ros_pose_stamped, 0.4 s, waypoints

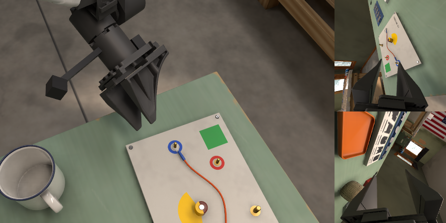R 269 -299 928, 95 3 -30, 21 68 70, 75. L 389 325 900, 42 -76 -50, -46 29 -84, 43. Camera 349 83 1365, 16 46 -87, 96 -29 2
right_pose: {position: {x: 0.2692, y: -0.2992, z: 0.9280}, orientation: {x: 0.315, y: 0.744, z: 0.245, w: 0.537}}
right_gripper: {position: 0.0750}
left_pose: {position: {x: 0.3892, y: 0.3248, z: 0.8998}, orientation: {x: -0.326, y: 0.801, z: -0.498, w: 0.059}}
left_gripper: {position: 0.0430}

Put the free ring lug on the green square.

left_pose: {position: {x: 0.4172, y: 0.3068, z: 0.8854}, orientation: {x: -0.019, y: 0.884, z: -0.432, w: 0.174}}
left_gripper: {position: 0.0330}
